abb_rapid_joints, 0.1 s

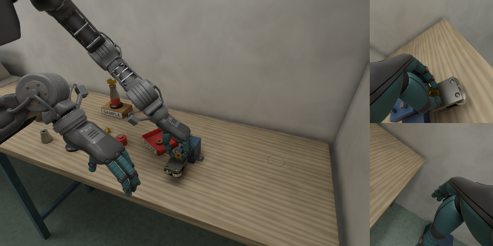R joints 9 5 -39 115 -13 -90 37, 459 -23 200, 0 0 -100, 100 0 0, 96, tips 15 -12 123, 21 106 124, 4 106 125, -13 107 122. L joints 8 34 -35 104 4 -64 52, 503 217 79, 1 0 -100, -99 -14 -1, 19, tips 18 -30 124, 23 -63 125, 6 -66 125, -10 -40 61. Torso joints 579. Base. Camera 763 -307 597, -34 76 -56, 92 40 -1
T_ROB_R: MoveAbsJ [9.2,5.0,-39.1,114.6,-13.5,-89.6,37.4], vmax, fine, tool0;
T_ROB_R: g_MoveTo 96.0;
T_ROB_R: Set_thumb [14.9,-12.0,123.1];
T_ROB_R: Set_index [21.1,105.7,124.2];
T_ROB_R: Set_middle [3.9,106.3,125.3];
T_ROB_R: Set_ring [-12.6,106.7,121.6];
T_ROB_L: MoveAbsJ [8.3,34.2,-35.5,103.9,4.1,-64.2,51.6], vmax, fine, tool0;
T_ROB_L: g_MoveTo 18.7;
T_ROB_L: Set_thumb [18.0,-30.5,123.6];
T_ROB_L: Set_index [23.0,-62.9,124.8];
T_ROB_L: Set_middle [5.6,-65.6,124.8];
T_ROB_L: Set_ring [-10.1,-40.3,60.9];
Set_torso [578.9];
Set_base [0.0,0.0,0.0];

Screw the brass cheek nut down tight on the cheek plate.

T_ROB_R: MoveAbsJ [9.3,5.0,-39.1,114.7,-13.5,-89.8,37.3], vmax, fine, tool0;
T_ROB_L: MoveAbsJ [14.8,45.4,-42.4,101.8,29.2,-47.6,24.2], vmax, fine, tool0;
T_ROB_L: g_MoveTo 4.1;
T_ROB_L: Set_thumb [15.6,-43.1,119.5];
T_ROB_L: Set_index [22.3,-58.1,123.5];
T_ROB_L: Set_middle [5.7,-57.6,122.3];
T_ROB_L: Set_ring [-10.1,-41.3,57.9];
Set_torso [577.8];
Set_base [-0.1,0.0,0.0];
